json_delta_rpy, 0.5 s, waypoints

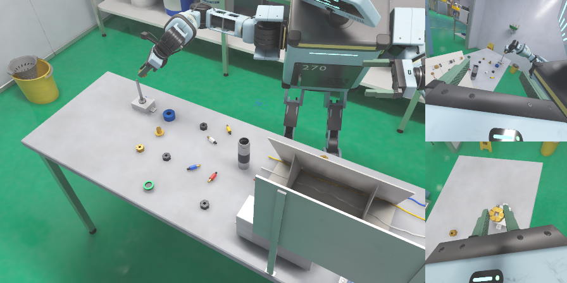R 232 -737 200, 7 -71 -70, -100 -9 0, 31. L 430 70 381, -1 -100 -7, -99 0 14, 110. Camera 1354 -200 1073, -66 -16 -74, -17 98 -6

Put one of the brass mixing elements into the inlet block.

{"right": {"position": {"x": 1.9, "y": -33.2, "z": -15.8}, "rotation": {"roll": -0.2, "pitch": -0.3, "yaw": 0.5}, "grip": 0.19}, "left": {"position": {"x": 0.1, "y": -0.3, "z": 0.0}}}
